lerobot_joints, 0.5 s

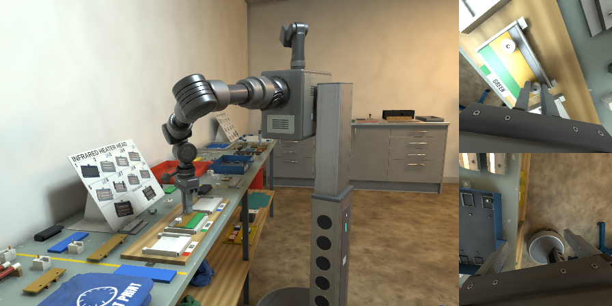R joints 113 65 -128 118 -71 0 9, 411 -443 148, 0 0 -100, -75 -66 0, 110. L joints 46 93 -78 127 -62 -17 9, 248 514 58, 0 0 -100, 93 -37 0, 21. Torso joints 831. Base. Camera -497 1322 461, 56 -81 -18, -83 -56 -2
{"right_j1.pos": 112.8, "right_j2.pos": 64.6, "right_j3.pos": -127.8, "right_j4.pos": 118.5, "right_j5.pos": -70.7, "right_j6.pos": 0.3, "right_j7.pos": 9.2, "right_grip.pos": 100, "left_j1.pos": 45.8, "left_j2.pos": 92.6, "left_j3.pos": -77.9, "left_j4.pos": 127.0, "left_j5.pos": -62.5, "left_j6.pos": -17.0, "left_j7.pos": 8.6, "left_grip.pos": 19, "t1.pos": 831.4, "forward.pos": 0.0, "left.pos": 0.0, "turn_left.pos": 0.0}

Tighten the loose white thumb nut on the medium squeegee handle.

{"right_j1.pos": 112.8, "right_j2.pos": 64.7, "right_j3.pos": -127.8, "right_j4.pos": 118.4, "right_j5.pos": -70.7, "right_j6.pos": 0.3, "right_j7.pos": 9.1, "right_grip.pos": 100, "left_j1.pos": 43.7, "left_j2.pos": 92.7, "left_j3.pos": -76.0, "left_j4.pos": 127.3, "left_j5.pos": -62.2, "left_j6.pos": -17.4, "left_j7.pos": -51.2, "left_grip.pos": 13, "t1.pos": 831.5, "forward.pos": 0.1, "left.pos": 0.0, "turn_left.pos": 0.0}
